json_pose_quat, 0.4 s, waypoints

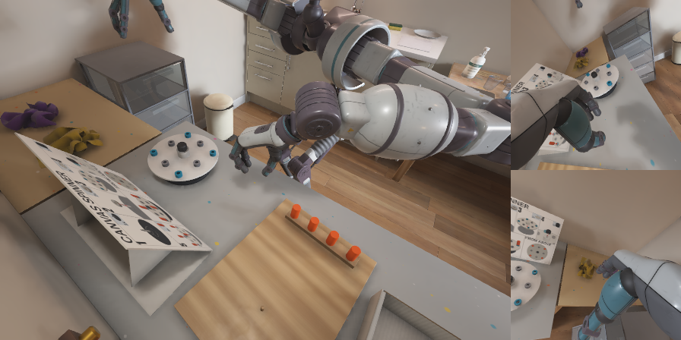R 747 -105 1160, 0 0 -100, 100 0 0, 119, tips 21 -14 152, 30 130 154, 6 130 155. L 620 403 947, 0 -1 -100, -65 76 -1, 35, tips 22 -30 153, 33 -86 154, 9 -85 154. Camera 861 782 1405, -37 -58 -72, -87 48 6
{"right": {"position": [0.747, -0.105, 1.160], "rotation": [0.001, -0.707, -0.707, 0.000], "gripper": 0.119, "thumb": [0.021, -0.014, 0.152], "index": [0.030, 0.130, 0.154], "middle": [0.006, 0.130, 0.155]}, "left": {"position": [0.620, 0.403, 0.947], "rotation": [0.000, -0.347, 0.938, -0.003], "gripper": 0.035, "thumb": [0.022, -0.030, 0.153], "index": [0.033, -0.086, 0.154], "middle": [0.009, -0.085, 0.154]}}

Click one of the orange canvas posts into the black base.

{"right": {"rotation": [0.000, -0.707, -0.707, 0.000]}, "left": {"position": [0.557, 0.506, 0.938], "rotation": [0.000, -0.479, 0.878, -0.002]}}
